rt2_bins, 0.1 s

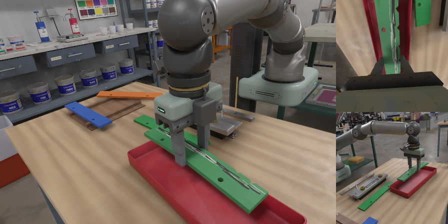R 120 -716 96, 0 0 -100, 15 99 0, 46. Base. Camera 329 -962 341, -65 61 -44, 71 70 -9

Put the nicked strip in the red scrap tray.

0 128 128 123 128 128 128 172 128 128 128
